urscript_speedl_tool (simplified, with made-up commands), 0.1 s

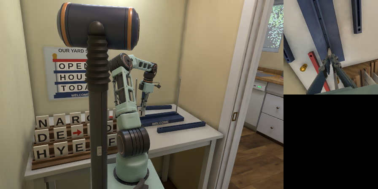R 31 458 1160, -13 99 -6, 39 0 -92, 7. Base. Camera 572, 2 30 95, 100 -6 0

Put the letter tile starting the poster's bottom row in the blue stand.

speedl(in_tool([0.000, 0.000, 0.000, 0.00, 0.00, 0.00]), a=5)
rq_move(210)
set_base([0.000, 0.000, 0.00])
